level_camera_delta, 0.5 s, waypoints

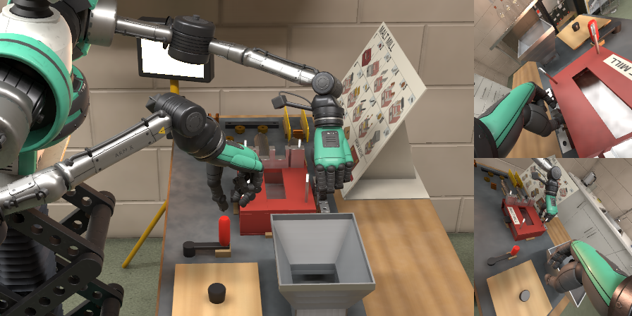R -7 655 1029, 0 100 0, 80 0 60, 18, tips 15 31 124, 23 63 125, 6 64 125, -10 40 66, -21 39 60. L 177 799 1284, -1 100 1, -4 -1 100, 10, tips 15 -29 124, 15 -65 125, 6 -44 74, -10 -40 66, -21 -39 59. Base. Camera 858, 0 49 87, 100 0 0

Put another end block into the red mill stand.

R500500500500500500501t500501500r500500500l499500500 L500504500500500500490t501486496i502515496m500500497r500500496l500500497
